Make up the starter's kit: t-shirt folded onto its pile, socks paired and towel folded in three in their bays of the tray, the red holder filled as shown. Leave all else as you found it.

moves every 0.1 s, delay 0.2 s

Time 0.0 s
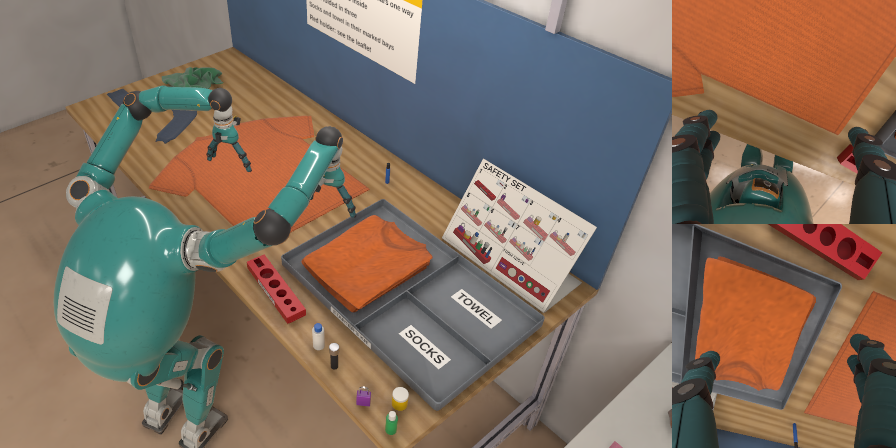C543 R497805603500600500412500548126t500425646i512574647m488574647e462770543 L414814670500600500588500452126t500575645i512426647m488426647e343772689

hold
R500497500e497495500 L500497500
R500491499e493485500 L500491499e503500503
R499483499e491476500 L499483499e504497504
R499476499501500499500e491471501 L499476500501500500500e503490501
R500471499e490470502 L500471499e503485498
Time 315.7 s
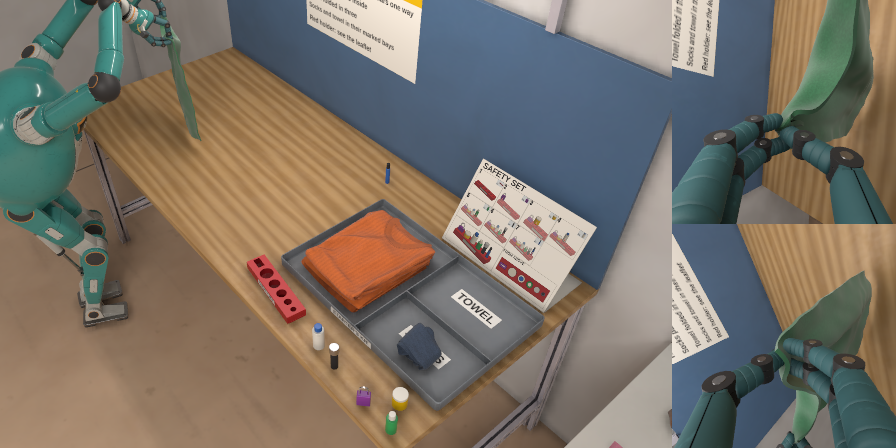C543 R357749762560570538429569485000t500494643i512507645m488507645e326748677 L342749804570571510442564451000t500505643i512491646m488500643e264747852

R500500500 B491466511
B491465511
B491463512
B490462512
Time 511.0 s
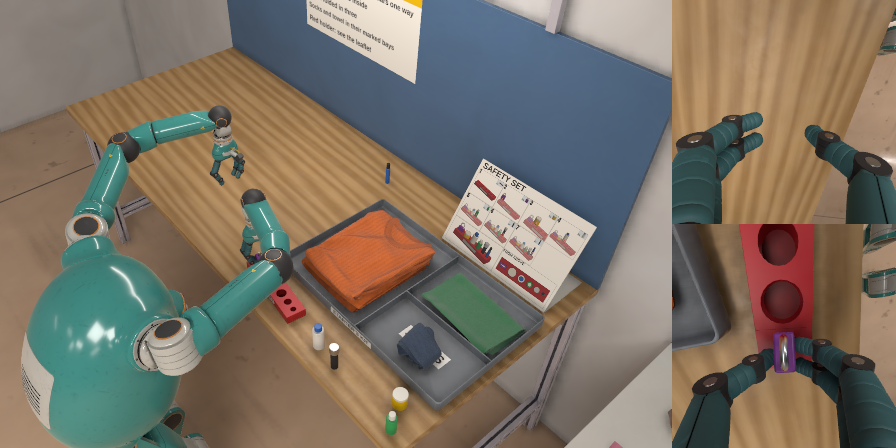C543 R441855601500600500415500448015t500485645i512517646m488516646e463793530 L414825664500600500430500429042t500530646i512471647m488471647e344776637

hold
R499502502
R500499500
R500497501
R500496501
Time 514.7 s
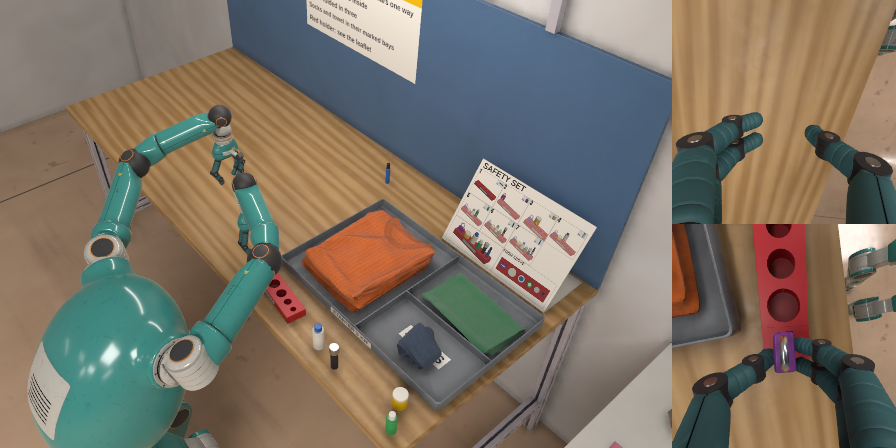C543 R440849602512597481414500448015t500484645i512516646m488517647e454800542 L414825664500600500430500429042t500530646i512471647m488471647e347793640

hold
R499503500
R498506500500499500500
R499506500e499498500 Le501500500
R500505499e500494499
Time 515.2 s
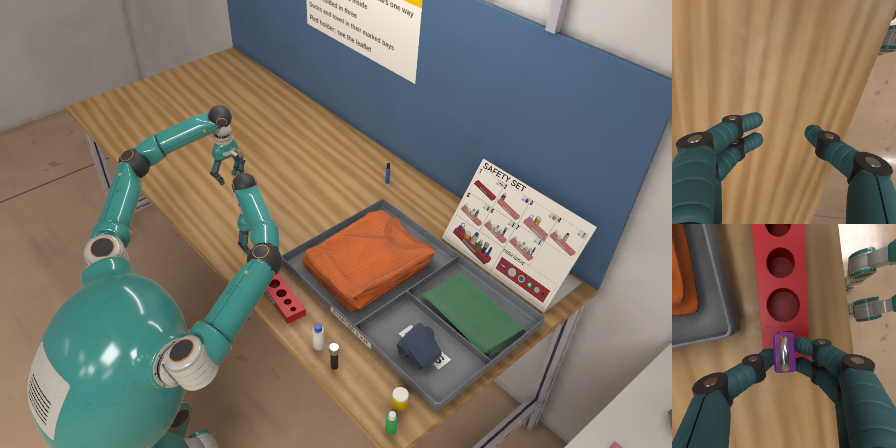C543 R440849602512597481414500448015t500484645i512516646m488517647e454800542 L414825664500600500430500429042t500530646i512471647m488471647e347793640

R501503499
R501503499
R500504499499500500500
R500503500498500500500
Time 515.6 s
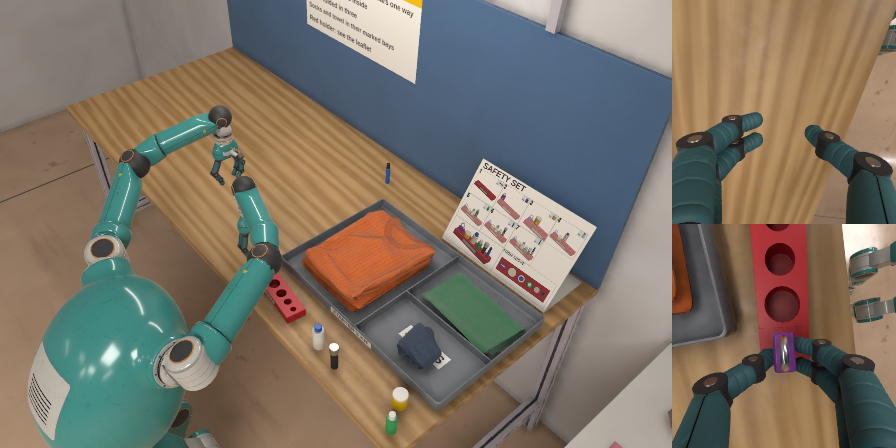C543 R440852602512597481415500448015t500484645i512516646m488517647e454799542 L414825664500600500430500429042t500530646i512471647m488471647e347793640

R500502500498500499500
R500502499498500499500
R500501499499500499500
hold
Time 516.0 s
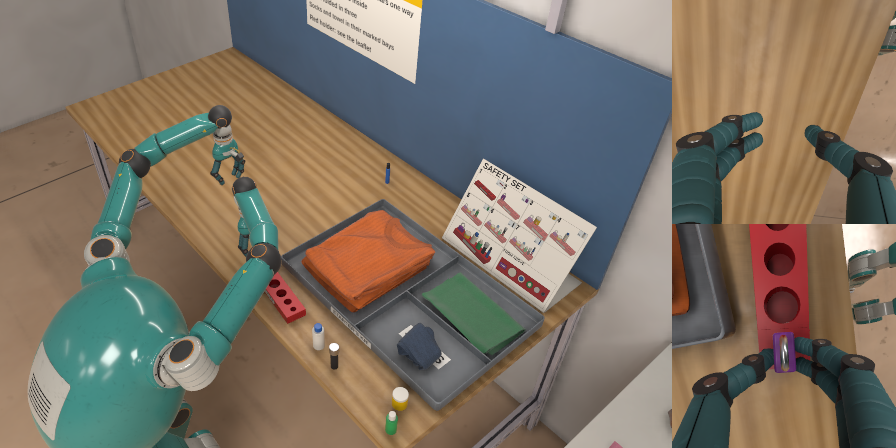C543 R440853602513597479415500448015t500484645i512516646m488517647e453800542 L414825664500600500430500429042t500530646i512471647m488471647e347793640

hold
R501500501499500499500
R501500501498500499500
R499501501497500499500
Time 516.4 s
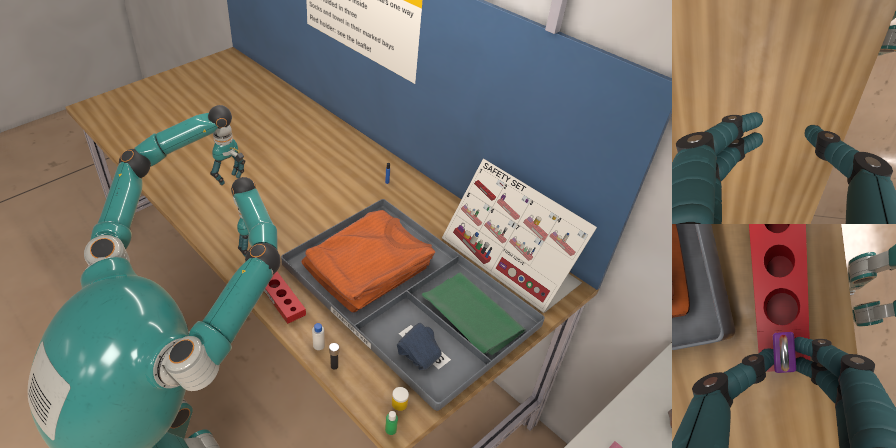C543 R440853602513597478415500448015t500484645i512516646m488517647e453800543 L414825664500600500430500429042t500530646i512471647m488471647e347793640

R499501501496500498500
R499502501496500497500e485497506
R499502502496500497500
R499502502495500497500
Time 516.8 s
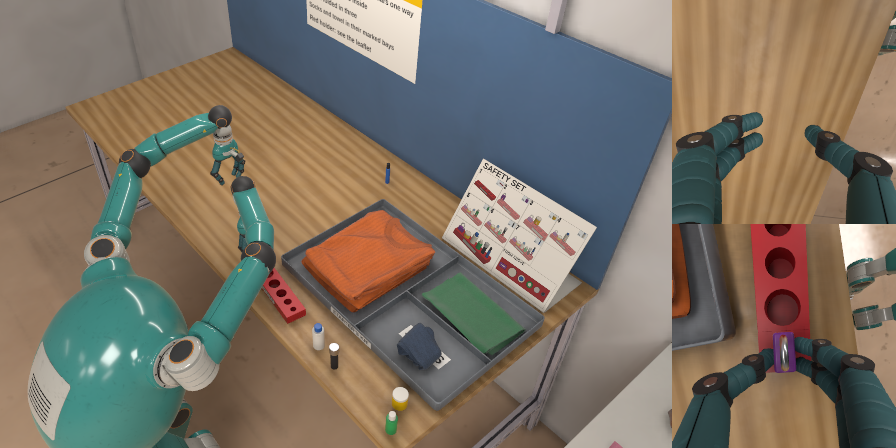C543 R440853602515595474415499448015t500484645i512516646m488517647e449801545 L414825664500600500430500429042t500530646i512471647m488471647e347793640

R499503502495500496500
R499502502496499496500
R499503502496499497500
R500503501497500498500
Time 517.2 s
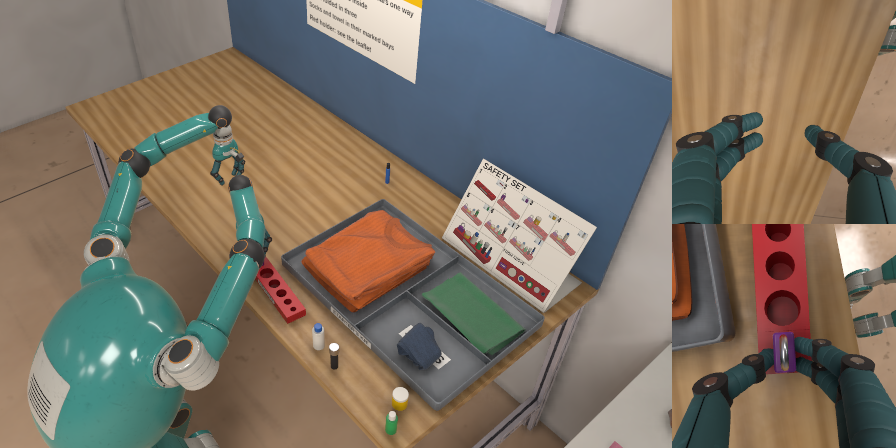C543 R440854603520592467415500448015t500484645i512516646m488516647e441802548 L414825664500600500430500429042t500530646i512471647m488471647e347792640

R500503501
R500503501499500499500
R500503500t500510496m500490496
R500502500
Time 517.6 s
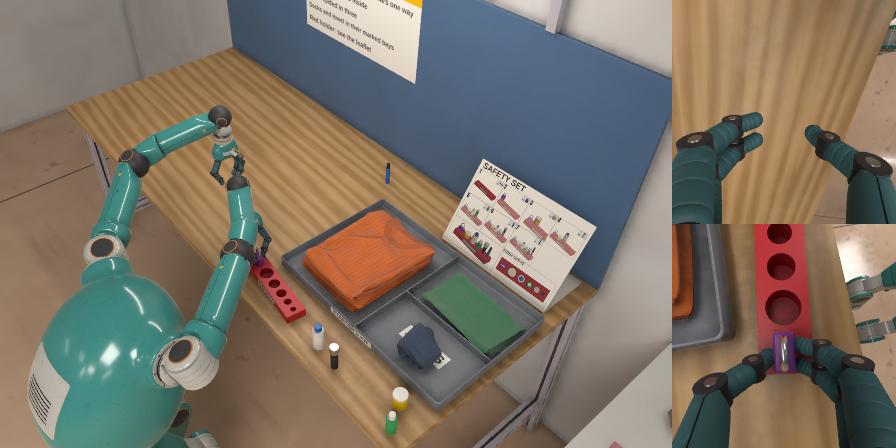C543 R440855603522590463415500448015t500484645i512516646m488517647e435804550 L414825664500600500430500429042t500530646i512471647m488471647e347792640

hold
hold
Rt500505498i500495498m500495498
Rt500501500i500500501m500500501
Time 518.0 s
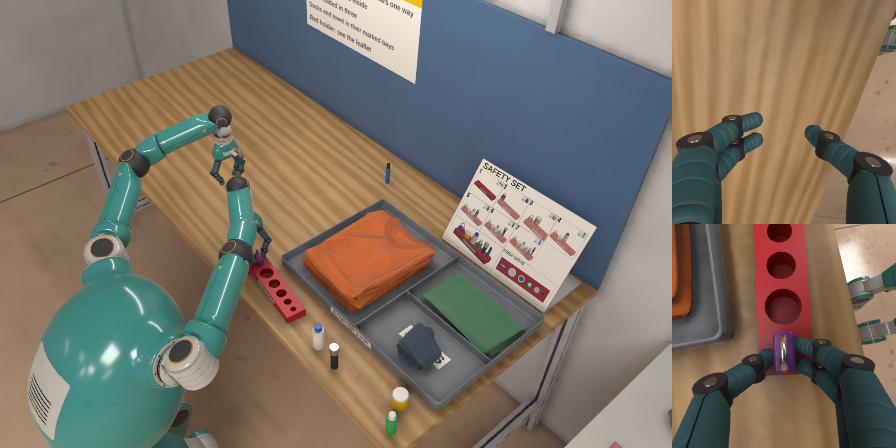C543 R439856603523590462415500448015t500484645i512516646m488516646e434805551 L414825664500600500430500429042t500530646i512471647m488471647e347792640

Rt500499500i500502500m500502500
Rt500498500i500503500m500503500
hold
hold
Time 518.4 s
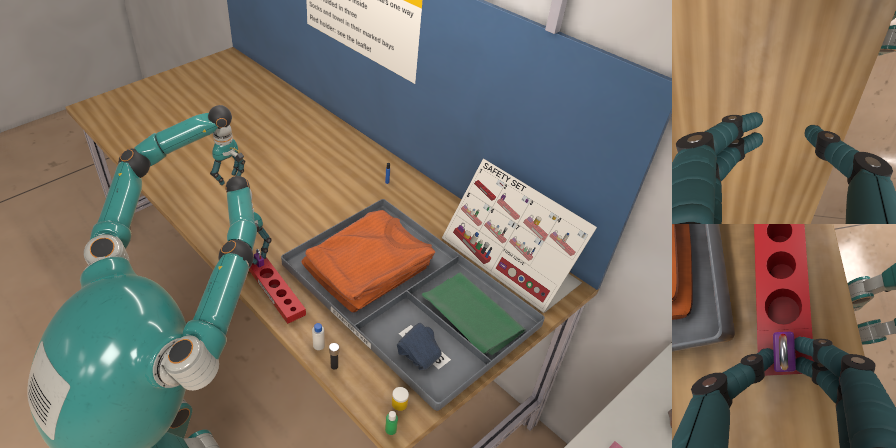C543 R440856603523590462415500448018t500482646i512518647m488518647e434805551 L414825664500600500430500429042t500530646i512471647m488471647e347792640

Rt500499500
hold
Rt500496500i500502500m500502500
hold
hold
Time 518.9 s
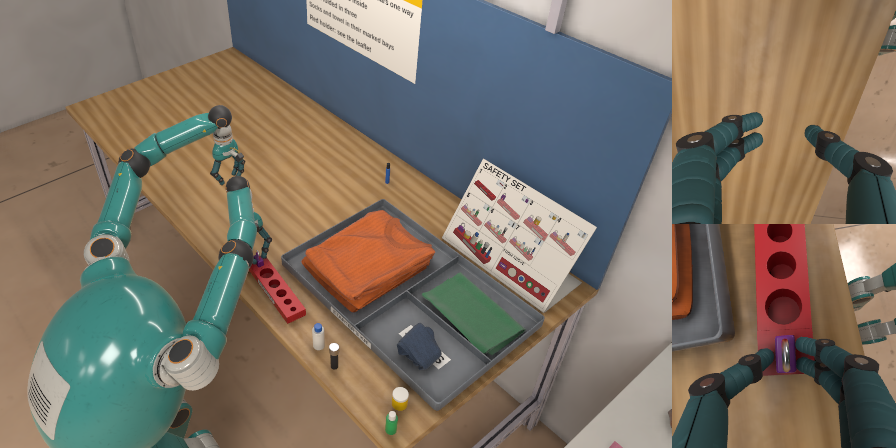C543 R440856603523590462415500448022t500481645i512520647m488520647e434805551 L414825664500600500430500429042t500530646i512471647m488471647e347792640

Ri500501500m500501500
Rt500497500i500503500m500503500
R500499500t500497500
R500498500t500495500i500505500m500505500
R500496500
R500496500
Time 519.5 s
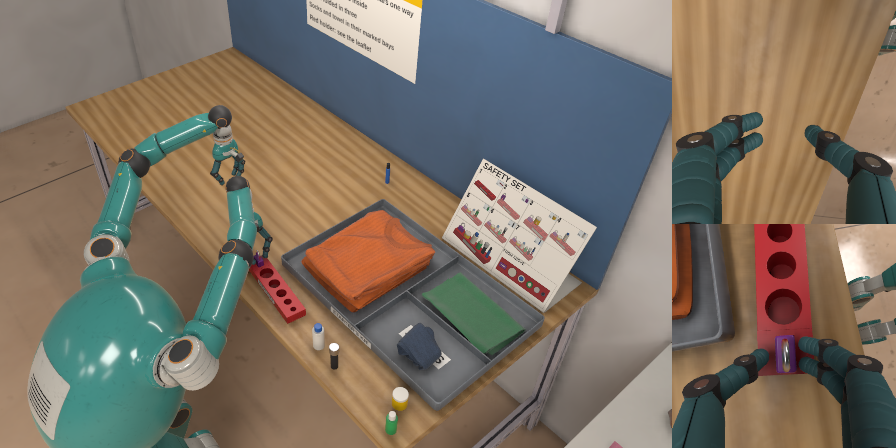C543 R440856603523590462415500448030t500476646i512523647m488523647e434805551 L414825664500600500430500429042t500530646i512471647m488471647e347792640

hold
hold
hold
R500492500502500502500t500499500i500501500m500501500
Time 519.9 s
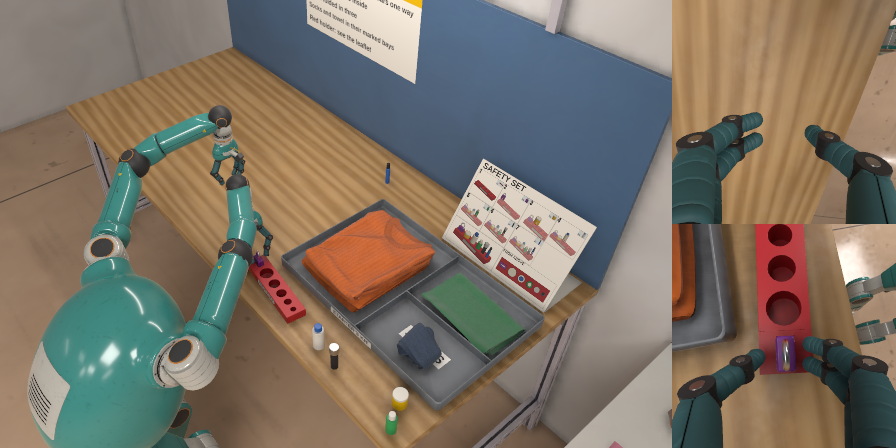C543 R440855603523590462415500448037t500472646i512527647m488527647e434804551 L414825664500600500430500429042t500530646i512471647m488471647e347792640

R501483499505500504500t500498500i500502500m500502500
R504476496508500505500e532471483
R507473492509501506500t500497500i500503500m500503500e536467478
R511475486509501506500t500498500i500502500m500502500e542473472
